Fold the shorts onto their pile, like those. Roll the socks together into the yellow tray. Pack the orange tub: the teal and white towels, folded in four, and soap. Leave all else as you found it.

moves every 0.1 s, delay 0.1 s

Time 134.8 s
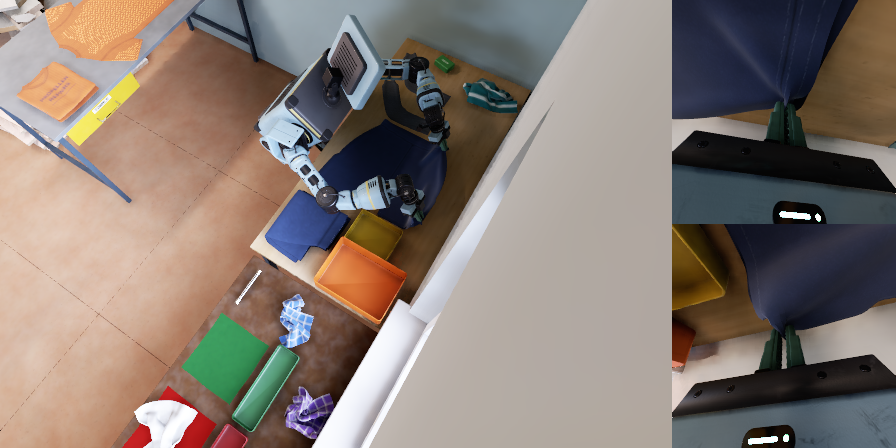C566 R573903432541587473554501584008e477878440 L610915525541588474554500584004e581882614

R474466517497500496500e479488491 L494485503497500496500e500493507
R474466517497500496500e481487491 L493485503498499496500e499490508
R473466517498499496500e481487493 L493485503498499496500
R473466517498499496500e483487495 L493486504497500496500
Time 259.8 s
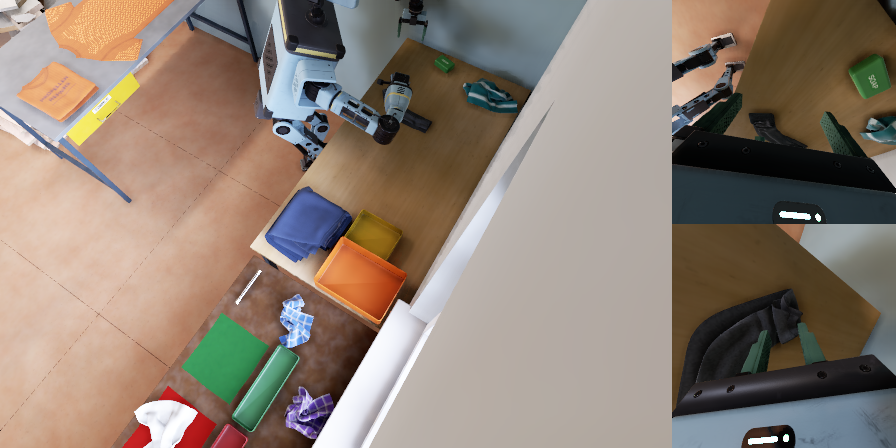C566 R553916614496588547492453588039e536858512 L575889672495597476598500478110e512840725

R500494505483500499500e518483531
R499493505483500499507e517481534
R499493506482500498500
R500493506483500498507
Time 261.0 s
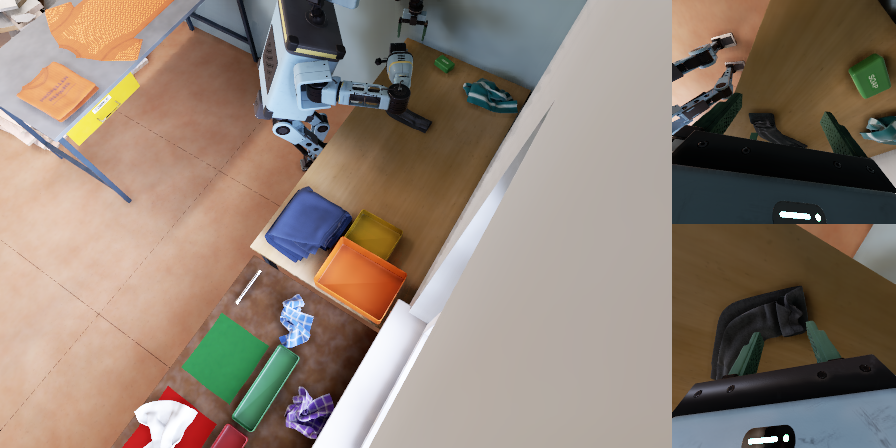C566 R553910618500600499492501600061e548845541 L575889672495597476598500478110e512840725

R500511506484500499500
R500511505484500499500
R500510504484500498500
R500509505484500498500
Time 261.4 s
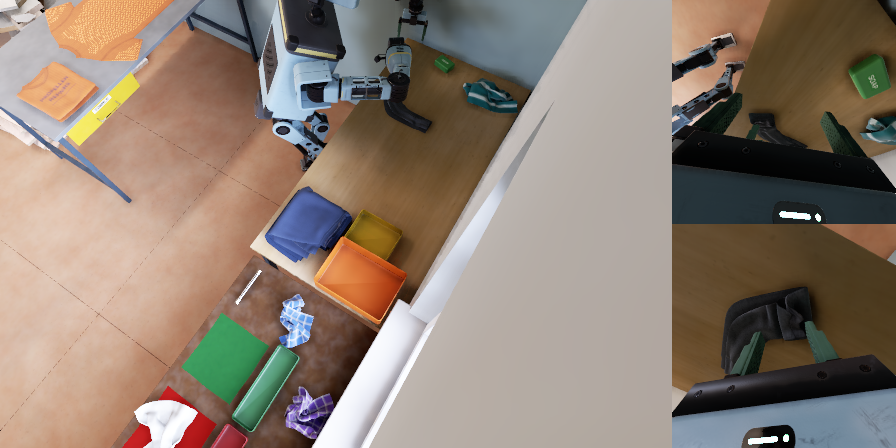C566 R553915620502597475492525596058e549845556 L575889672495597476598500478110e512840725

R500509506483500498500e493502540
R500510505485500498500e491503538
R500512503491500499500
R500515501
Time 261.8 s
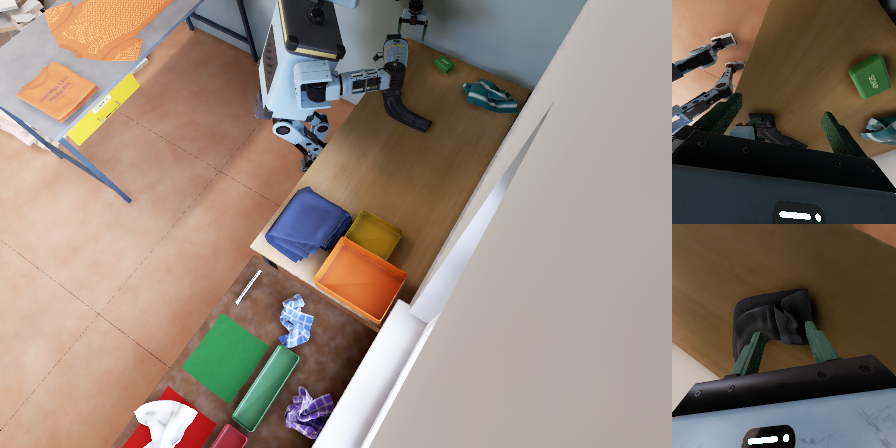C566 R553919623504588453493547588058e546847573 L575889672495597476598500478110e512840725

R500517499
R501515499500500500493
R500510499
R500505499500499500495
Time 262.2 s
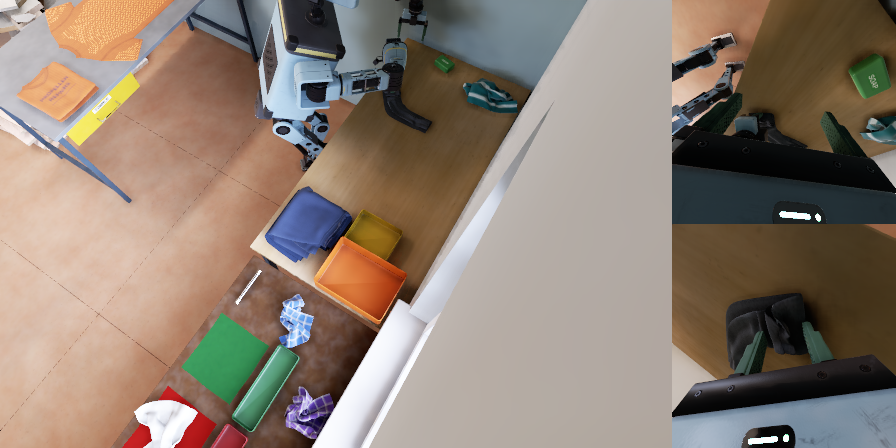C566 R553926622503588452493548587051e545851576 L575889672495597476598500478110e512840725

R500502498
R500501498500500500495
R500501498
R500501498500500500494
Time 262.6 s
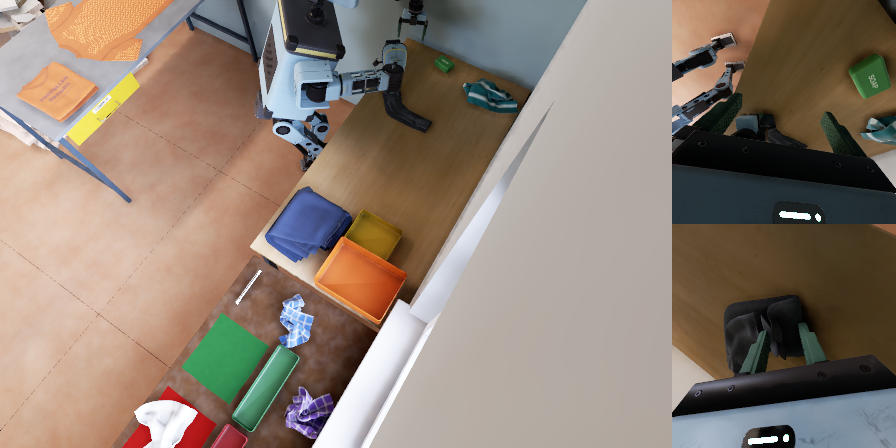C566 R553927622504588452492548587041e545852576 L575889672495597476598500478110e512840725

R500502498
R500502498500500500495
R500501498
R501501498500500500495
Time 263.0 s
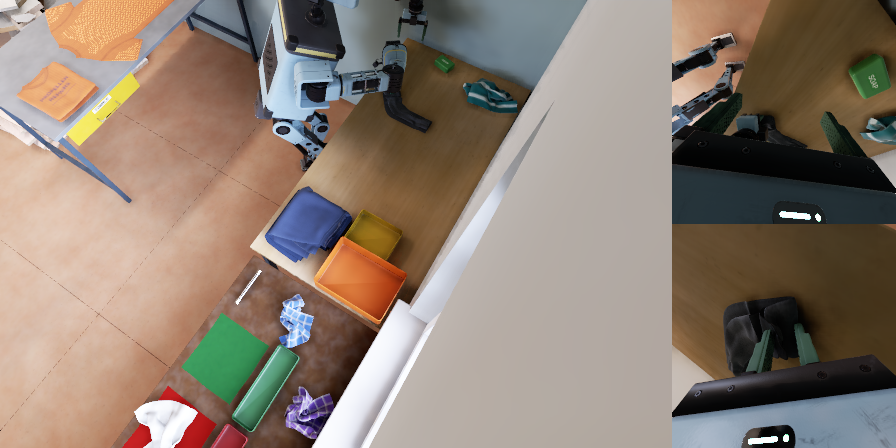C566 R553928621504588452492548587030e545852575 L575889672495597476598500478110e512840725

R501501498
R500502497500500500493
hold
R500502498500500500495
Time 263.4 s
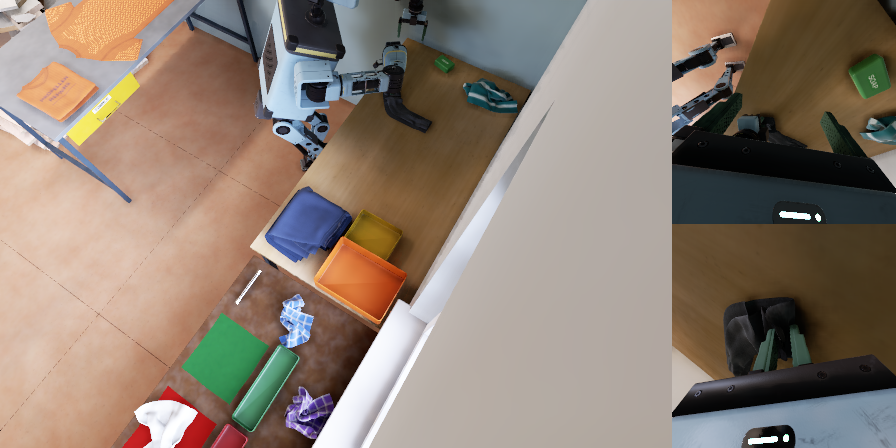C566 R553928620504588452492548587018e545853574 L575889672495597476598500478110e512840725

R500502498
R500501498
hold
hold
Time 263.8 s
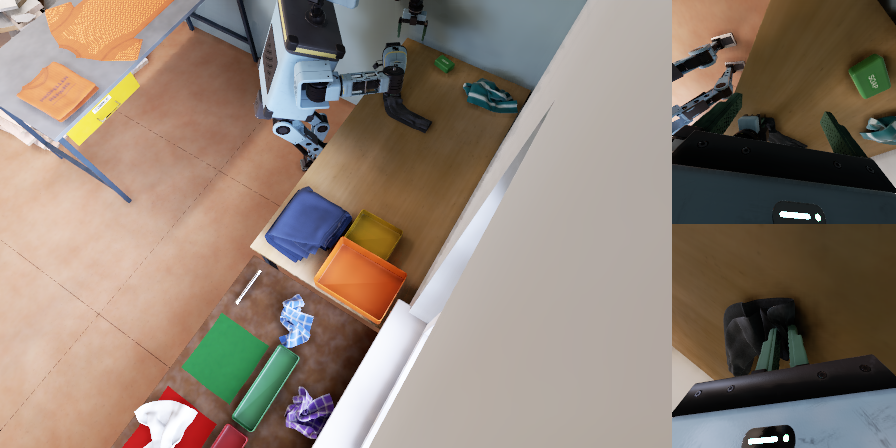C566 R553929619504588452492548587013e545853573 L575889672495597476598500478110e512840725

R500501500500500500493
R500501500500500500493
hold
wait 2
R500501500501500500490
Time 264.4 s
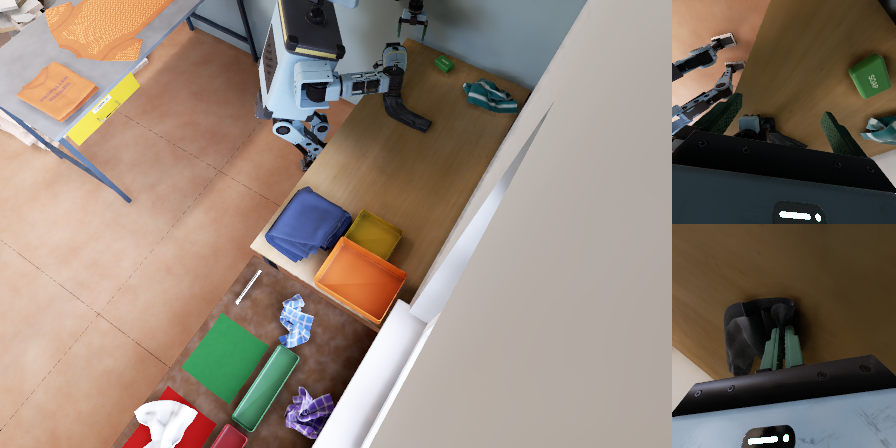C566 R553929619504588452492548587006e545853573 L575889672495597476598500478110e512840725

hold
hold
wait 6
R500500504
R499500508500501500500
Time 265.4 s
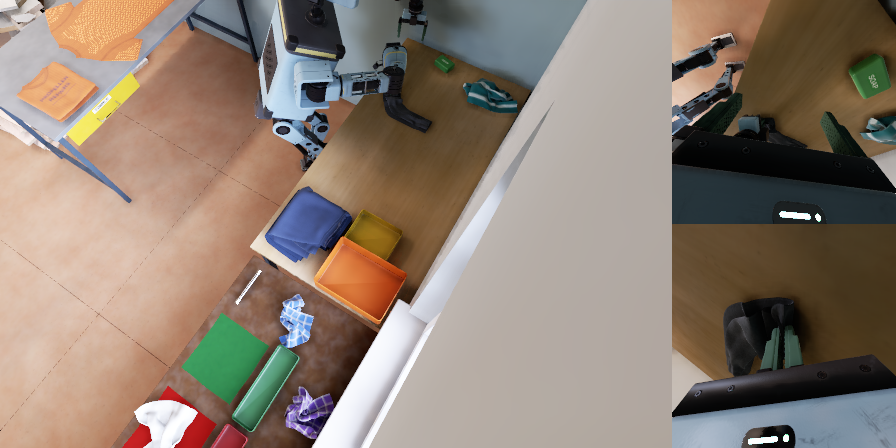C566 R553929619504588452492548588005e545853573 L575889672495597476598500478110e512840725

R499501509
R499501509
R500500509500500499500
R499500510
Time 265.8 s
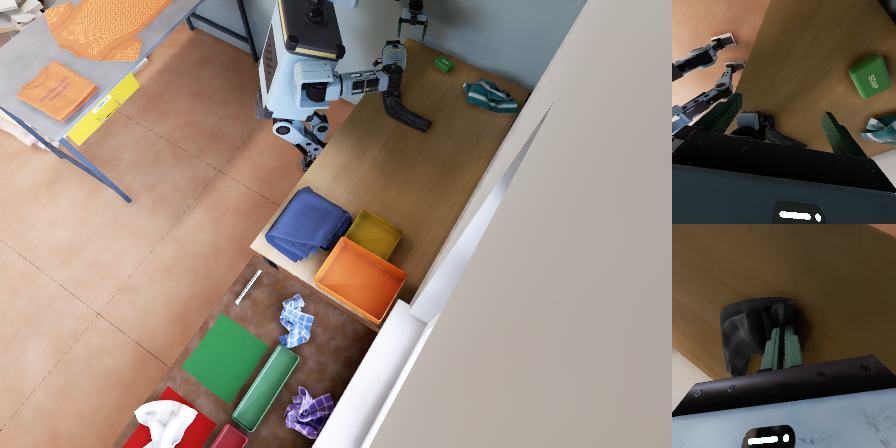C566 R553928623504588452493548587005e544853576 L575889672495597476598500478110e512840725

R499500509
R499500508500500500514
R500500505500500500509
R500499502500500500518
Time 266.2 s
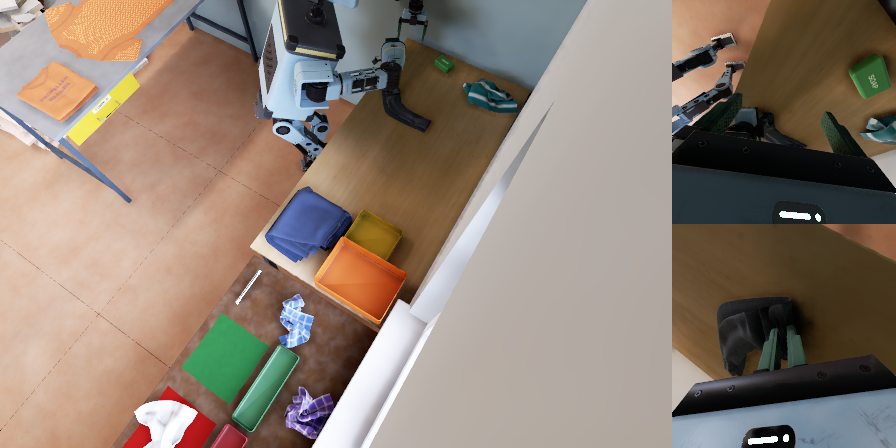C566 R553928627504588452493548587015e543854580 L575889672495597476598500478110e512840725

hold
R500497500500500500512
R500490503
R500483506500500500508e501488504
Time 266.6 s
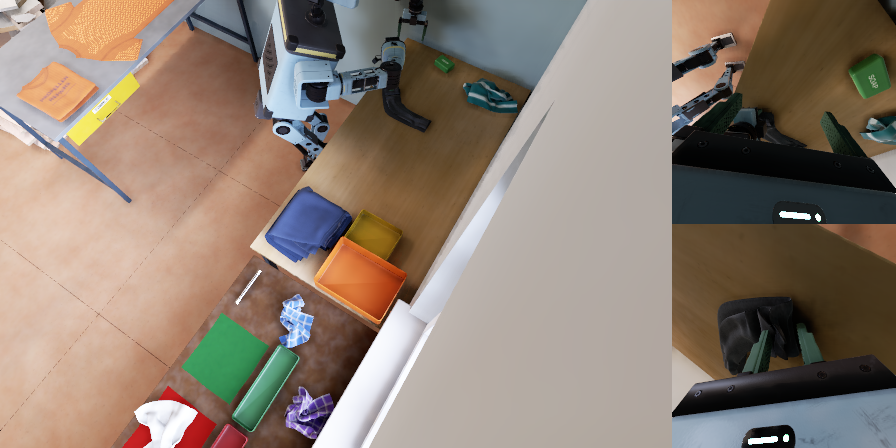C566 R553927627504588452493548587036e543854581 L575889672495597476598500478110e512840725

R499480508e501486505
R499481506501500500507e502488501
R500486498507500501500
R502492490513500501507
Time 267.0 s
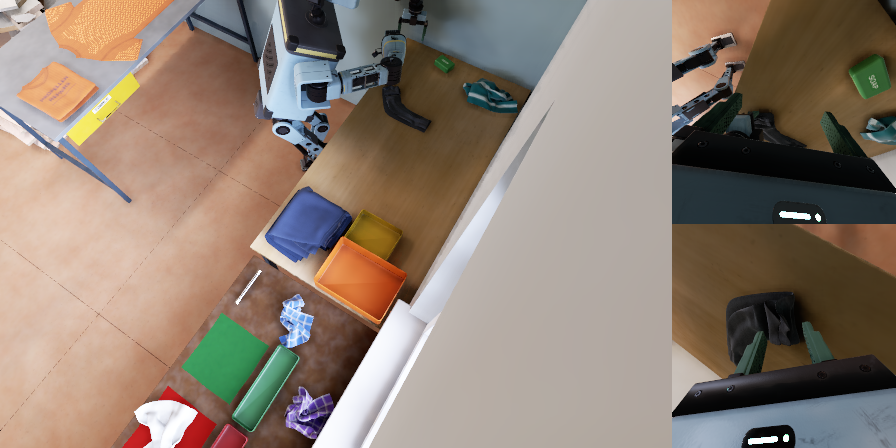C566 R552919630504589454493546588051e543849582 L575889672495597476598500478110e512840725

R501495486516500501500
R501495487516500502507
R501494488516500502500
R500494488516500502507
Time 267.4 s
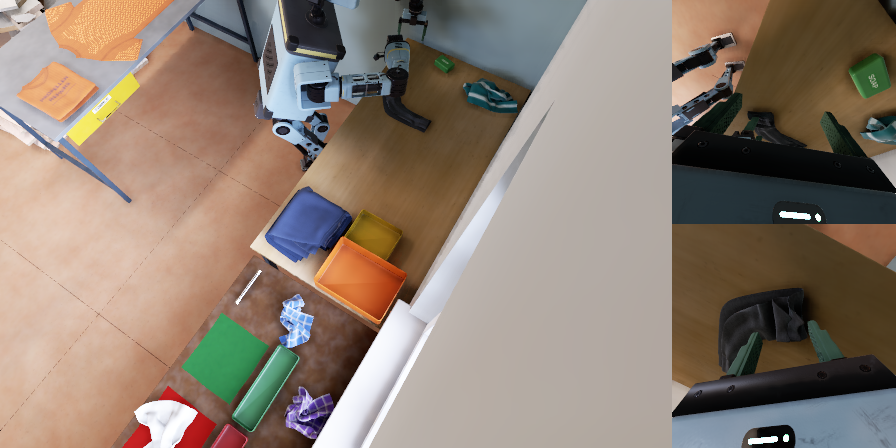C566 R553916624502597476492524597065e548846564 L575889672495597476598500478110e512840725

R500494487516500502500
R500494488515500501500
R500497493509501501500
R500499498503501501500
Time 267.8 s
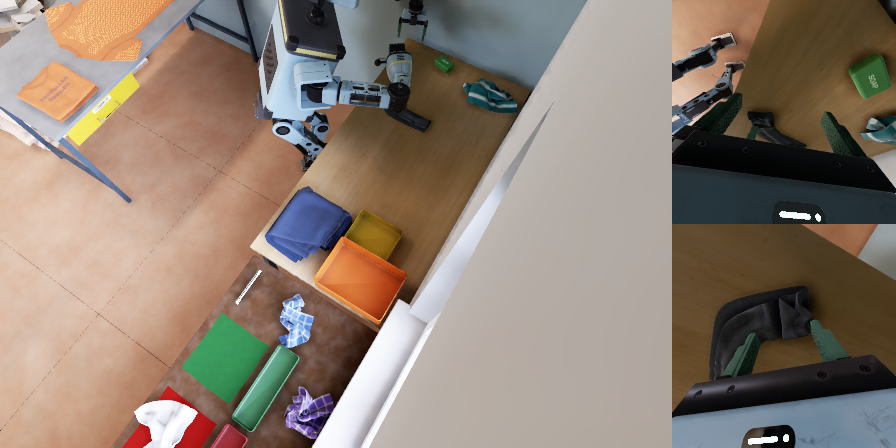C566 R553914619501600499492501600072e548847544 L575889672495597476598500478110e512840725

hold
hold
R500508504498499500497e501499510
R499515508495499499496
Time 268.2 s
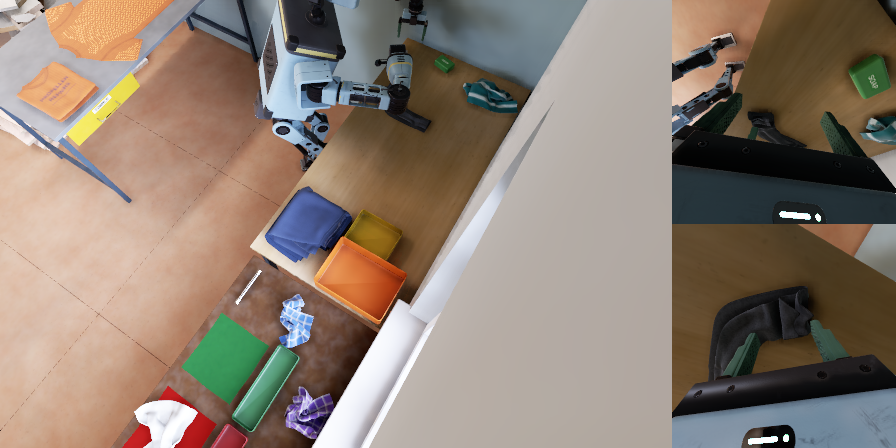C566 R553914619500600500492500600070e548848542 L575889672495597476598500478110e512840725

R499517510494500499500
R499516509495500500500
R500515505
R500514502
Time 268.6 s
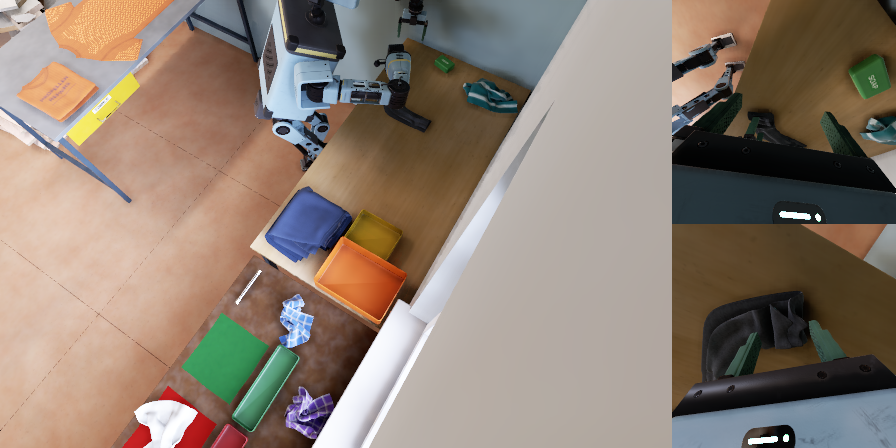C566 R553921623501600492492508599068e548850551 L575889672495597476598500478110e512840725

R500514500
R500514500
R500514500
R500513500500500500494
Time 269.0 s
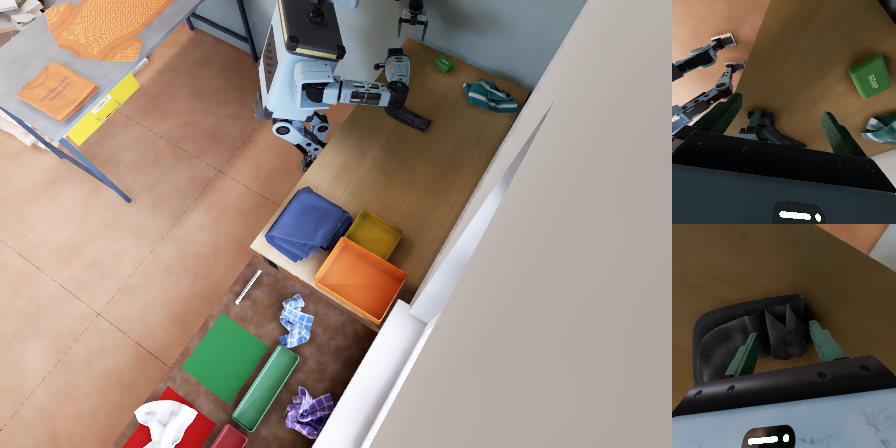C566 R553927623501600492492508599068e548853552 L575889672495597476598500478110e512840725

R500507499
R500502498501500500488
R500500498
R500499498501500500494
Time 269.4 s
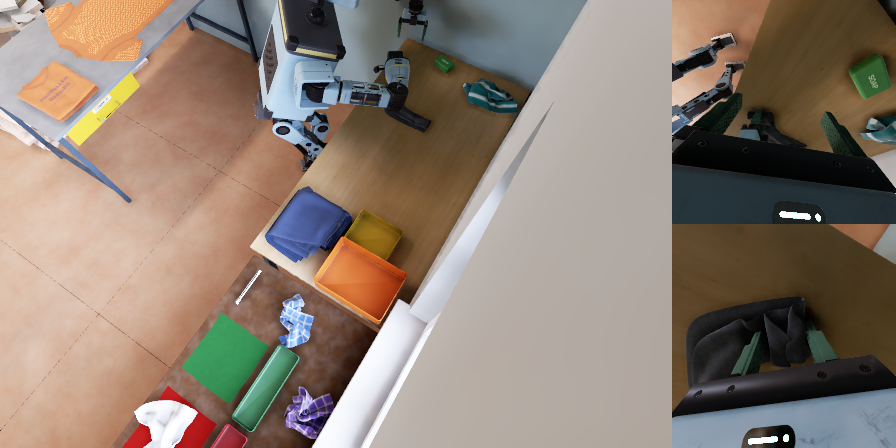C566 R553930623500600493492507599056e548855552 L575889672495597476598500478110e512840725

R501499498502500500500
R501499498502500500496
R500499498504500500500
R500499498507500501495
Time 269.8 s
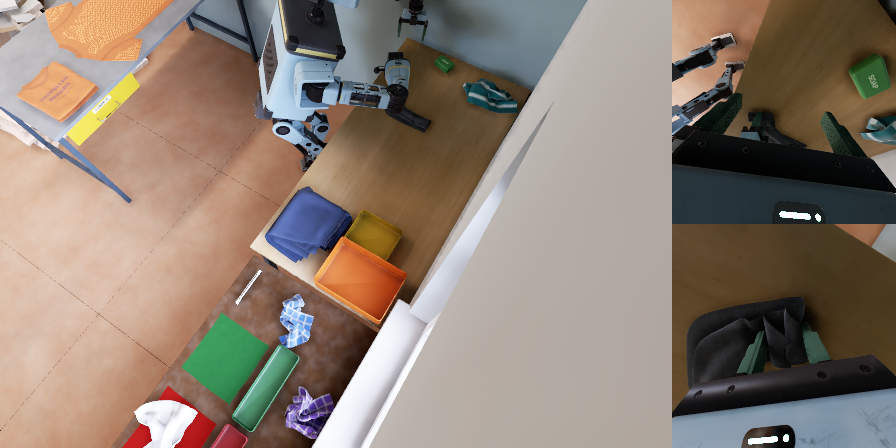C566 R553930622501600496492504600046e547855550 L575889672495597476598500478110e512840725

R500499497509500501500
R500498498509500501496
R500498498509500501500e497499482
R500498498509500501496
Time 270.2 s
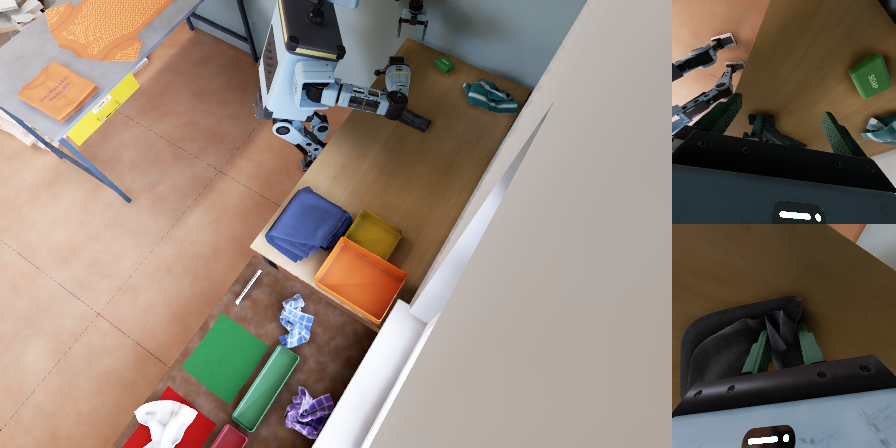C566 R553929621499600509492491599037e547857542 L575889672495597476598500478110e512840725

R500499498508500501500
R500500497508500501495
R501499497509500500500
R501499498509500500496
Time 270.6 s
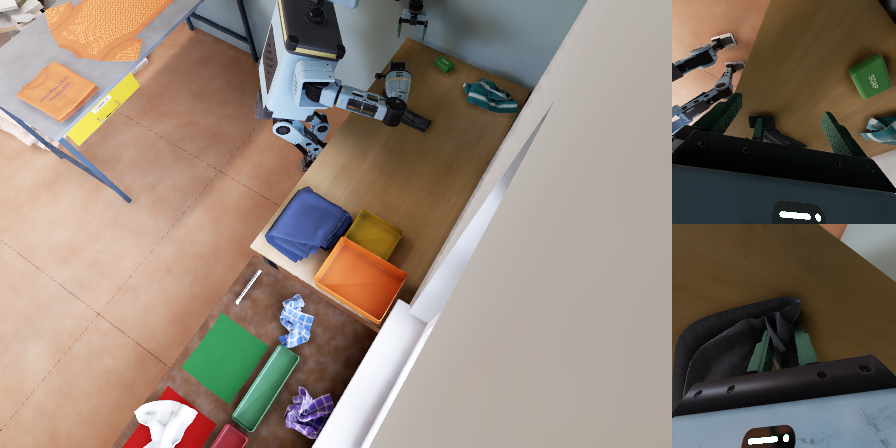C566 R553928620498598522492478597028e545857534 L575889672495597476598500478110e512840725

R500499498509500501500
R500499498508500501500
R500500498
hold
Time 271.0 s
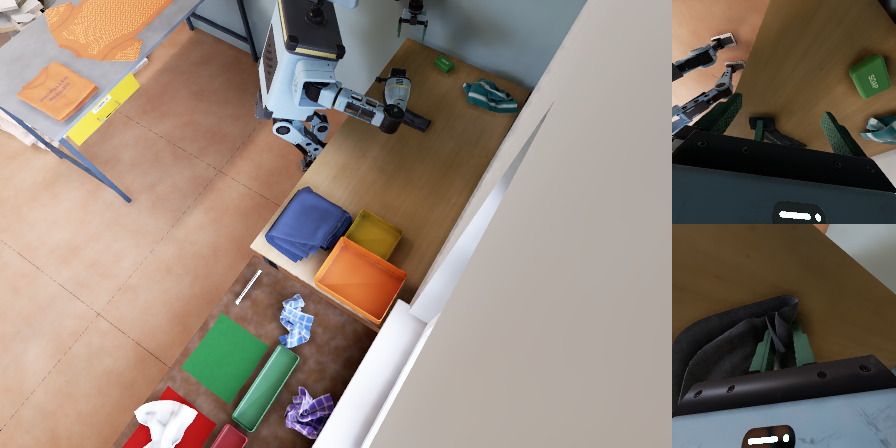C566 R553928619498594533492467594024e542859526 L575889672495597476598500478110e512840725

R500500500501500500500
hold
hold
hold
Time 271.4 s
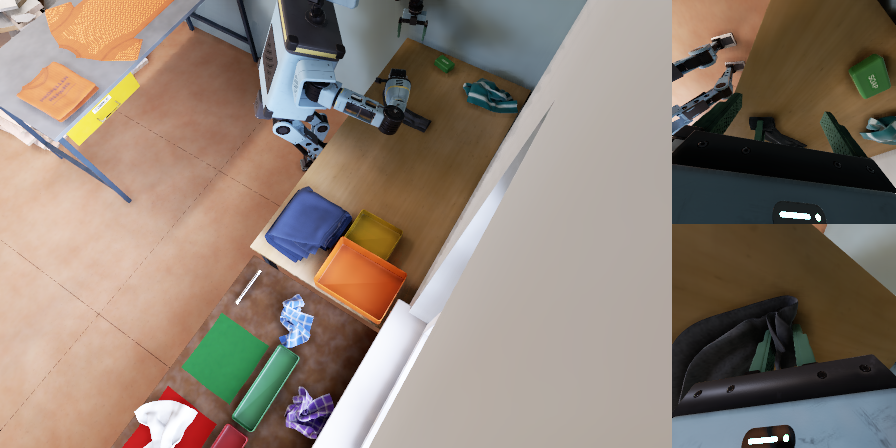C566 R553928619497594534492466594024e541860525 L575889672495597476598500478110e512840725

hold
R500500501500500500492
R500501501500500500485
R500501502
R500501502500500500495
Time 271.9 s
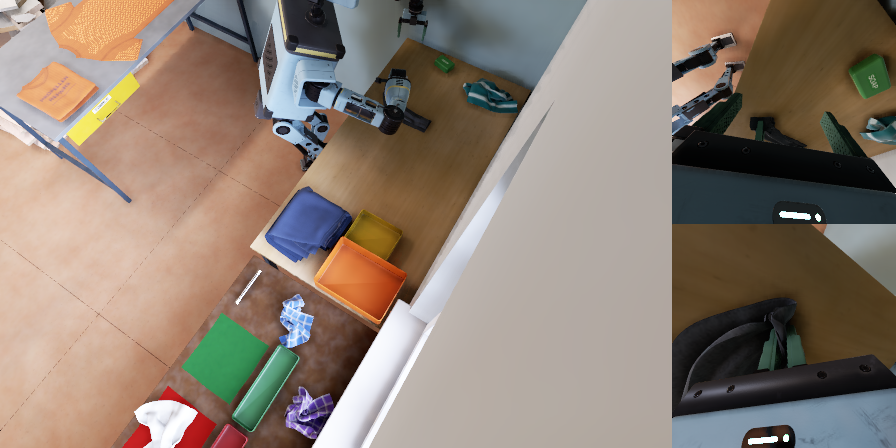C566 R553928619497594534492466594009e542860525 L575889672495597476598500478110e512840725

R500500501500500500495
R500501501
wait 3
R500499500
R500496499504500501500
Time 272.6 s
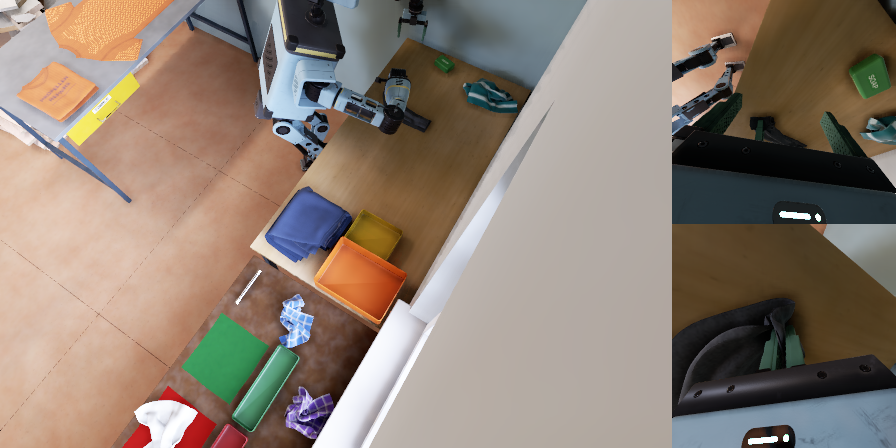C566 R553928620497594534492466594007e542860526 L575889672495597476598500478110e512840725

R500493498509500501500
R500492498511500501500
R500491498511500501500
R500491498511500501500
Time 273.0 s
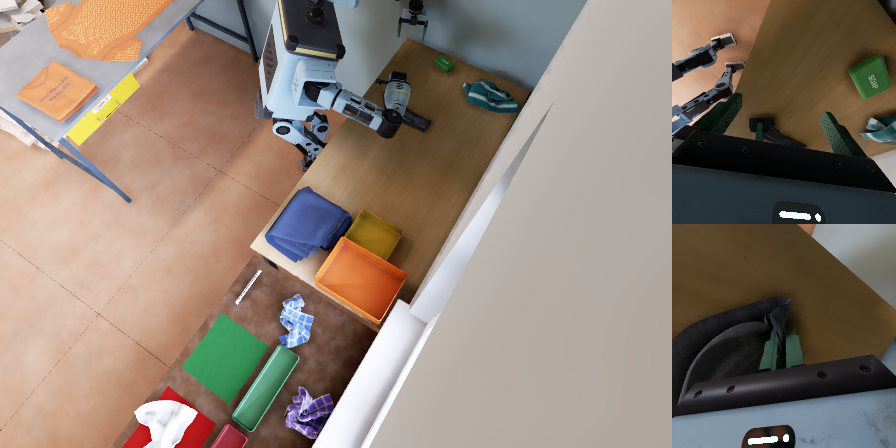C566 R553926619496590544492456589007e539861521 L575889672495597476598500478110e512840725

R501492497511500501500
R501497496512500501500
R500502496512500501500
R500504496512500502493
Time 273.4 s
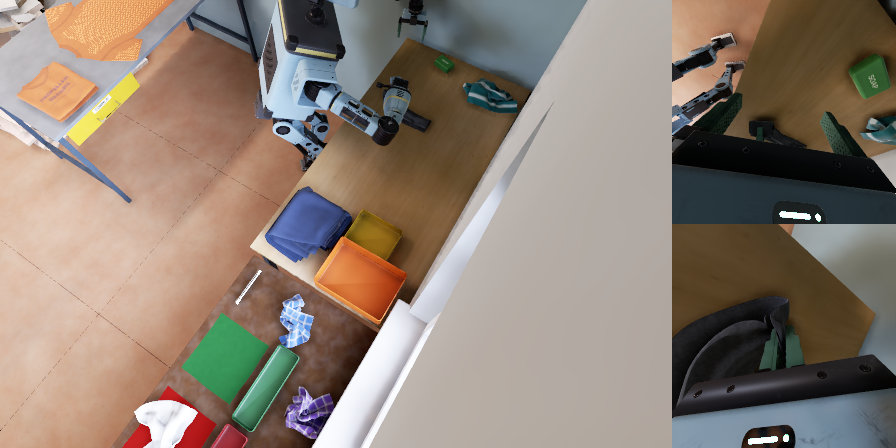C566 R553923618495581559493441581007e534863513 L575889672495597476598500478110e512840725

R501504495512500502500e488508485
R501504494512500501500e487508486
R501504494512501500500e486510487
R500502497508501500500
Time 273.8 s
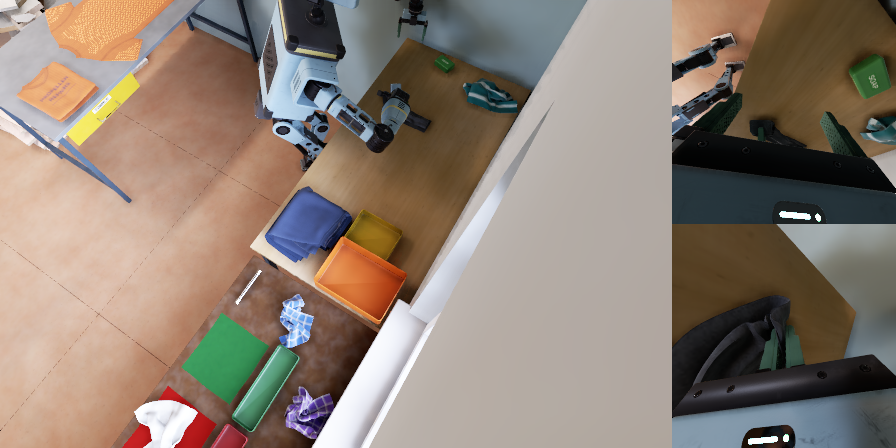C566 R553925616493569572494428569007e529867506 L575889672495597476598500478110e512840725

hold
hold
hold
R500500500
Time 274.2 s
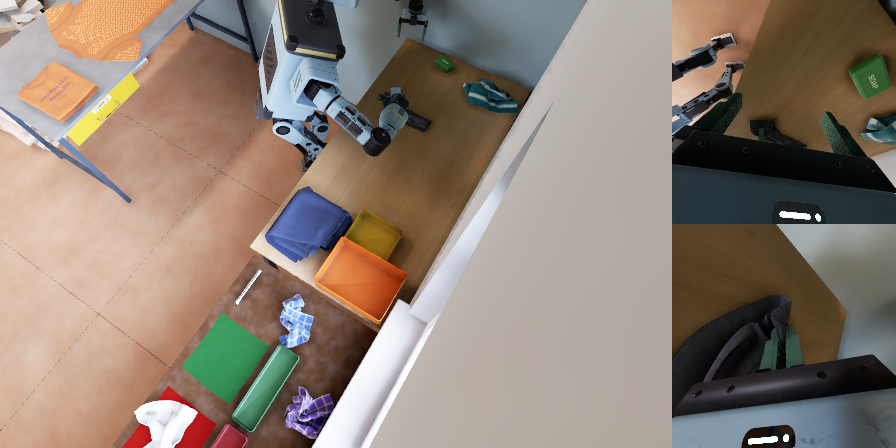C566 R553925615494564577495423564007e527869504 L575889672495597476598500478110e512840725

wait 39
R500500499500500500514
R500500497500500500510
R500500496
R500500496
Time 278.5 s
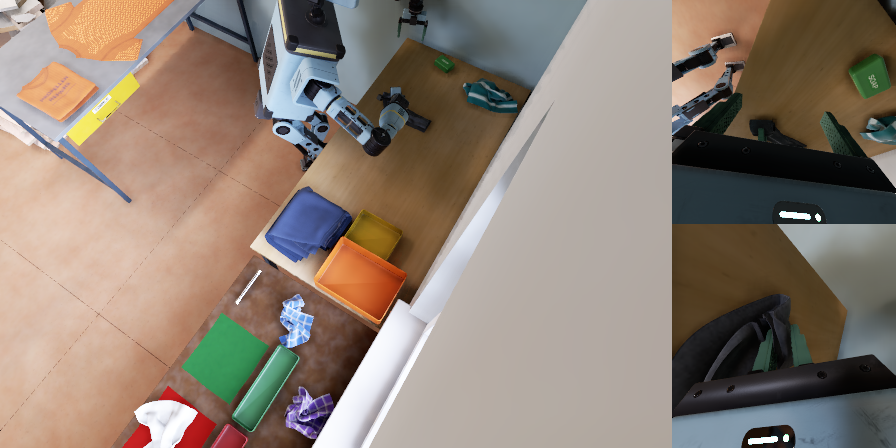C566 R553925614494564577495423564021e526869504 L575889672495597476598500478110e512840725

R501500493500499500500
R501499489
R501499487499500500500
R501499487
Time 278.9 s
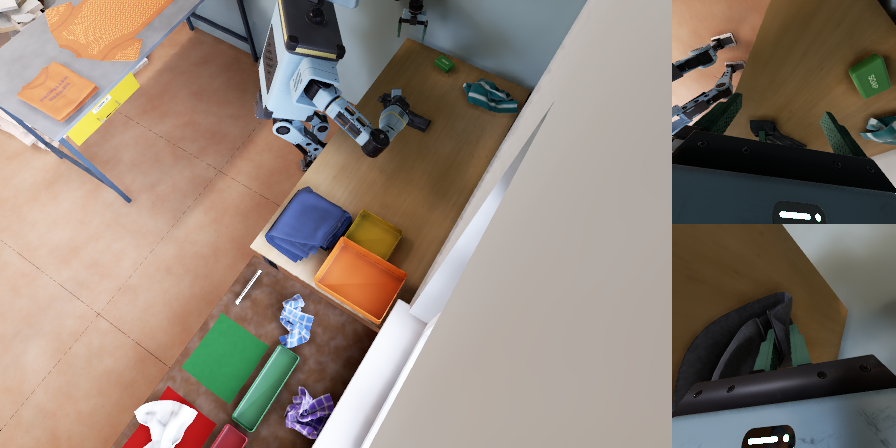C566 R554925611493564577494423564017e525868502 L575889672495597476598500478110e512840725

R501498487499500500500
R501498487
R501498487499500500500
R501498488498500500508
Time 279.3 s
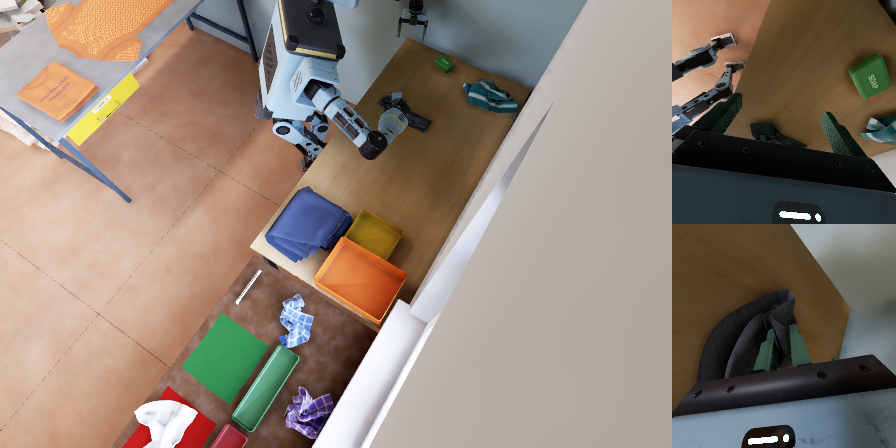C566 R554924605494565576494424565017e522867498 L575889672495597476598500478110e512840725

R501491492493500500500
R500484496487499499514
R500480498484500499500
R500482499483500499504e517478510
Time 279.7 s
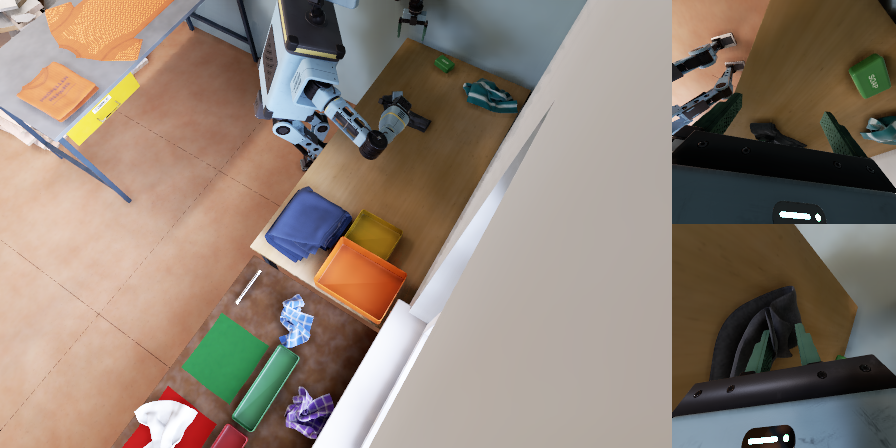C566 R554920601494573568493432573033e523862497 L575889672495597476598500478110e512840725

R500488504484500499500
R500495509484500499505
R499497512484500499500
R499497513484500498504
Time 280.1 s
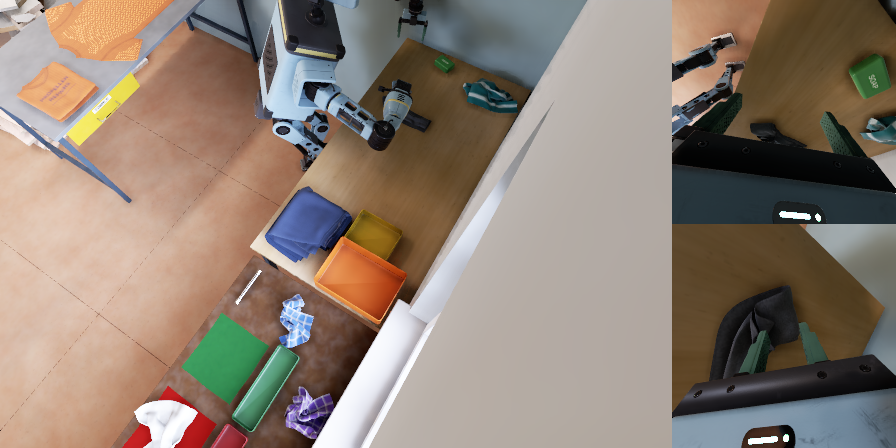C566 R554915603495588548493452587042e532855504 L575889672495597476598500478110e512840725

R499497512485499498500
R499496512485499498505
R499496512484500499500
R499496512484500499504e516486539
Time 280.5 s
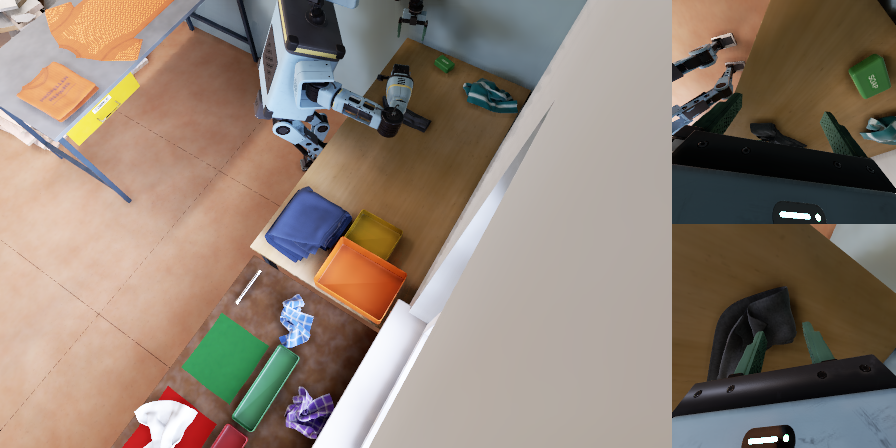C566 R554913608498597526491474596051e541851518 L575889672495597476598500478110e512840725

R498496512485500499500
R498496511486500498500
R499498506491500499500
hold
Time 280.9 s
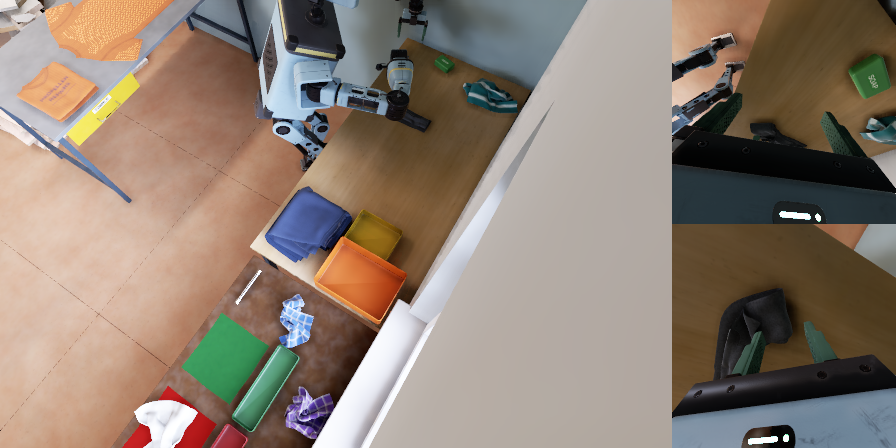C566 R553912613500600503491497600055e547846535 L575889672495597476598500478110e512840725

hold
R500500500
hold
hold
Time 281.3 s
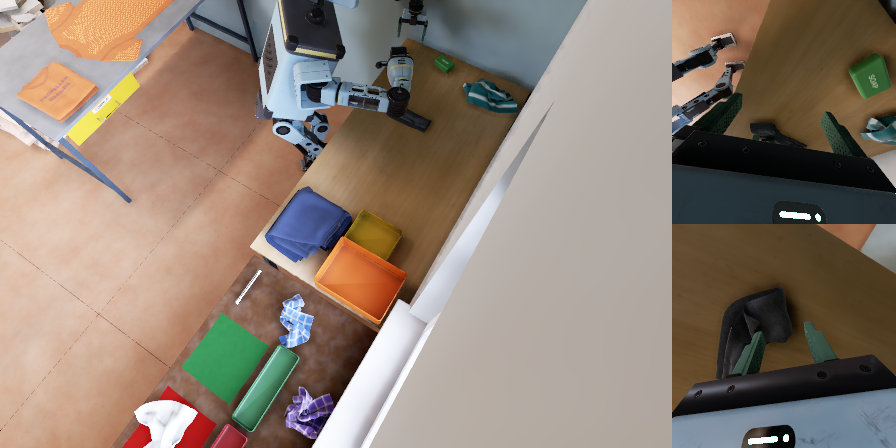C566 R553911614500600500492500600055e547845537 L575889672495597476598500478110e512840725

hold
R500501501
hold
hold
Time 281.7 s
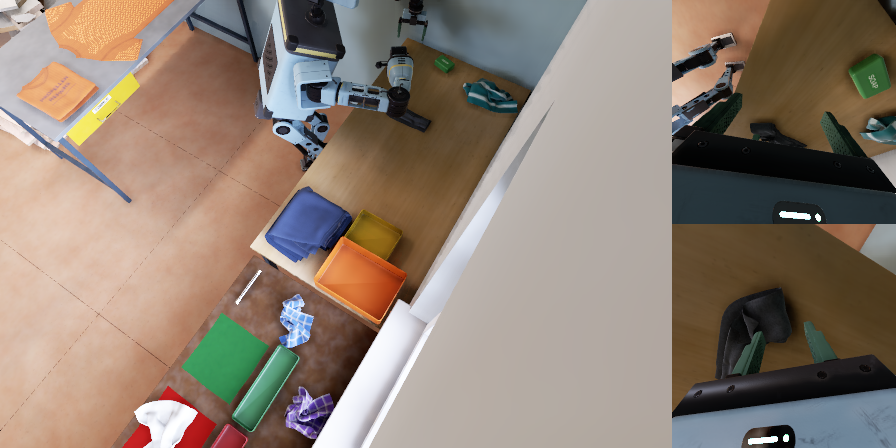C566 R553912614500600500491500600055e547846537 L575889672495597476598500478110e512840725

hold
R499508498494500499496
R498517496489500499493
R498520497487500499500
R498518497487500499500
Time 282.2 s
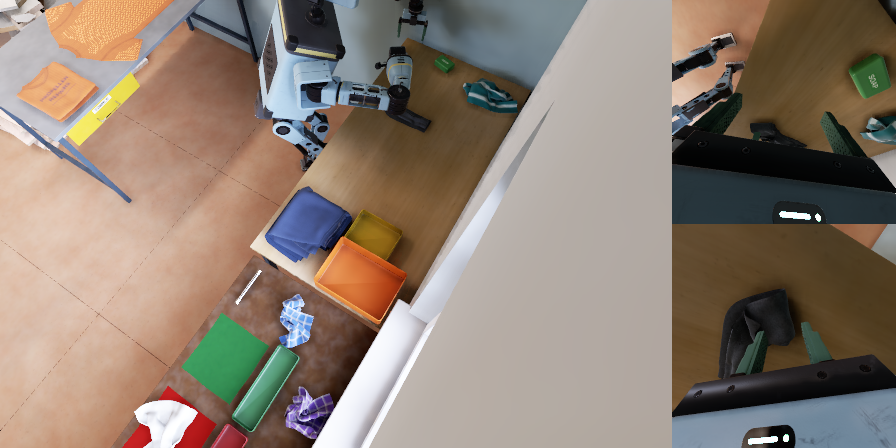C566 R553915613500600492491508599048e548847542 L575889672495597476598500478110e512840725

R498516498492500499500
R499514499
R500513500
R500513500e500504502
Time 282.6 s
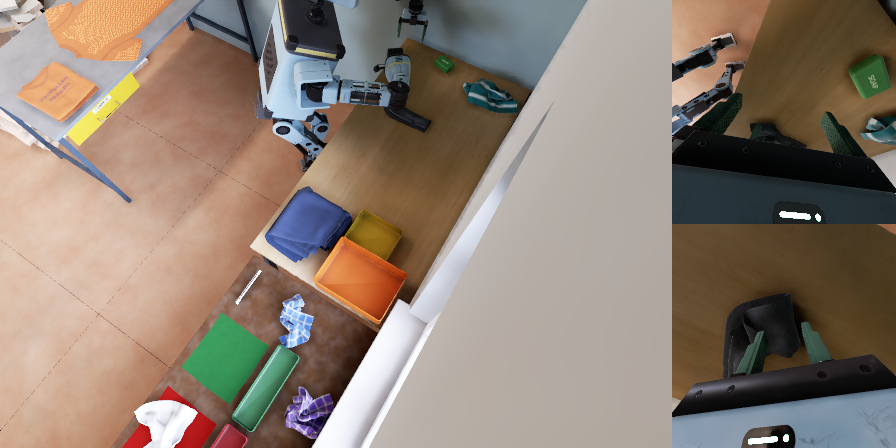C566 R552923613502598480492520598048e548850549 L575889672495597476598500478110e512840725

R500513500
R500511500
R500507499
hold
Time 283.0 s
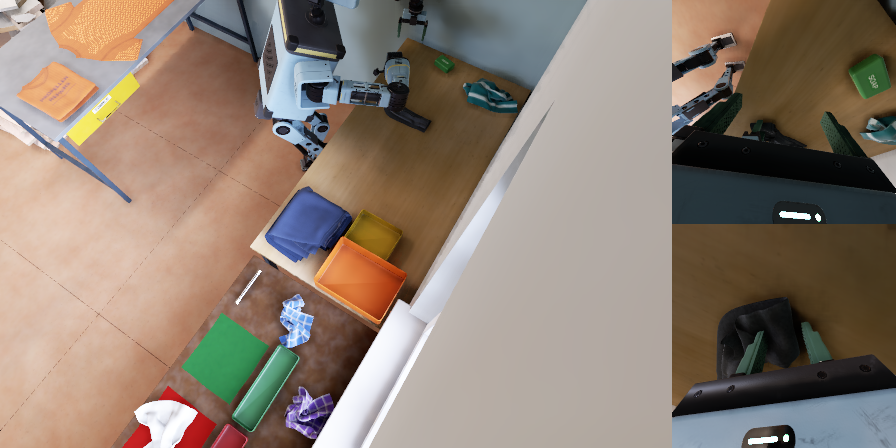C566 R552928613502598480492520598048e548852549 L575889672495597476598500478110e512840725

R500501500
hold
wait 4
R500502500
R500503500
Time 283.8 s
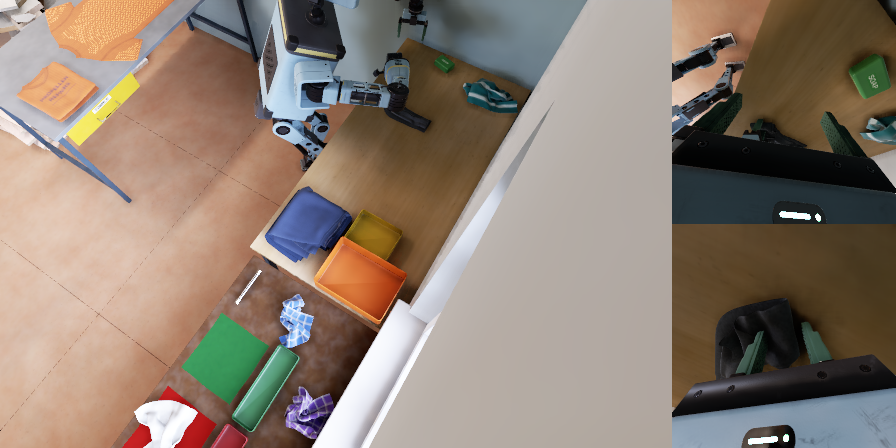C566 R552929613502598480492520598048e548852549 L575889672495597476598500478110e512840725

hold
R500501501
R500502500
R500502500
hold
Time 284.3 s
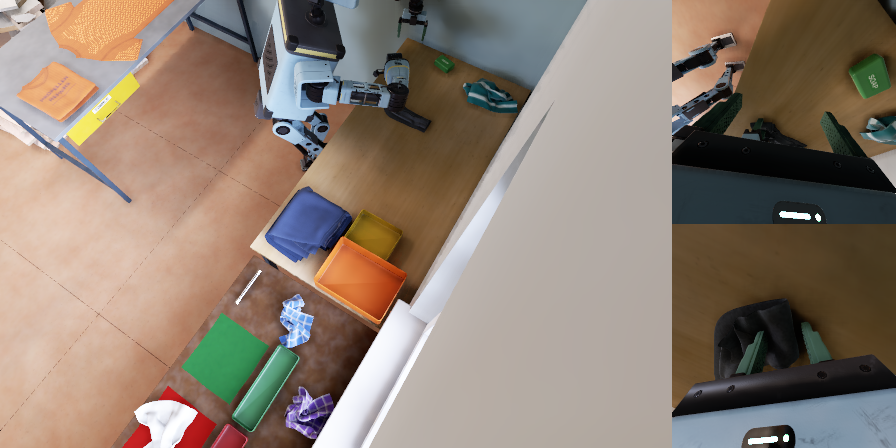C566 R552930613502598480492520598048e548853550 L575889672495597476598500478110e512840725

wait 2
R500502500500500500496
R500502499
R500502498499500500496
R500501498498500500500
R500501498498500500495
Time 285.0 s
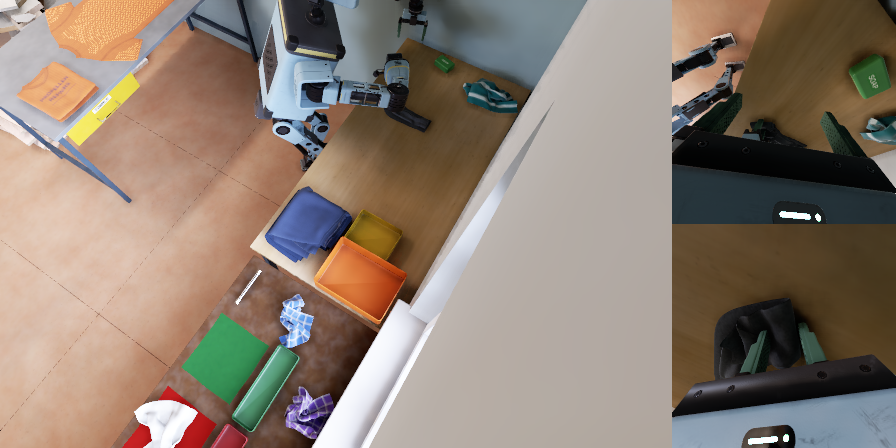C566 R552930612502598480492521598040e548853550 L575889672495597476598500478110e512840725

R500501498498500500500
R500501498498500500494
hold
R500501499499500500496
